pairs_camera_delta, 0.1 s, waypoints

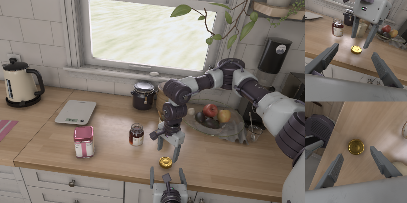R 62 225 899, -9 85 52, -68 -43 59, 78. L 53 265 796, -4 -35 94, 100 7 6, 98. Camera 712, 9 -85 -52

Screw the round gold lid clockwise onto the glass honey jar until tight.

R: position x=-4 y=+32 z=+19 rotation rx=-0.1 ry=-0.1 rz=+0.0 | L: position x=+0 y=+0 z=+0 rotation rx=+0.0 ry=-0.1 rz=-0.2
